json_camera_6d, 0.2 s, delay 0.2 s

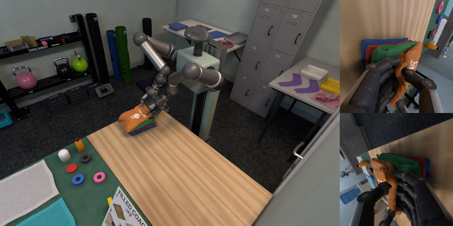R -193 -55 1431, -55 83 8, 60 32 74, 5, tips 0 -16 145, 23 2 145, 0 7 147, -23 -1 146. L -143 6 1372, -68 69 23, -53 -26 -81, 5, tips 0 17 145, 23 0 145, 0 -5 148, -23 2 145. Base. Camera 1824, 3 -75 -66
{"right": {"position": [-0.193, -0.055, 1.431], "rotation": [-0.588, -0.449, 0.673, 0.598, 0.320, 0.735], "gripper": 0.005, "thumb": [0.000, -0.016, 0.145], "index": [0.023, 0.002, 0.145], "middle": [0.000, 0.007, 0.147], "ring": [-0.023, -0.001, 0.146]}, "left": {"position": [-0.143, 0.006, 1.372], "rotation": [0.502, 0.674, -0.541, -0.529, -0.256, -0.809], "gripper": 0.005, "thumb": [0.000, 0.017, 0.145], "index": [0.023, 0.000, 0.145], "middle": [0.000, -0.005, 0.148], "ring": [-0.023, 0.002, 0.145]}, "base": [0.000, 0.000, 0.000]}

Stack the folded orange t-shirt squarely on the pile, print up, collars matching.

{"right": {"position": [-0.192, -0.054, 1.433], "rotation": [-0.586, -0.449, 0.674, 0.599, 0.320, 0.734], "gripper": 0.000, "thumb": [0.000, 0.002, 0.137], "index": [0.023, -0.002, 0.143], "middle": [0.000, -0.005, 0.142], "ring": [-0.023, -0.008, 0.142]}, "left": {"position": [-0.141, 0.006, 1.373], "rotation": [0.504, 0.674, -0.540, -0.529, -0.254, -0.810], "gripper": 0.000, "thumb": [0.000, 0.001, 0.137], "index": [0.023, 0.004, 0.143], "middle": [0.000, 0.007, 0.142], "ring": [-0.023, 0.008, 0.143]}, "base": [0.000, 0.000, 0.000]}
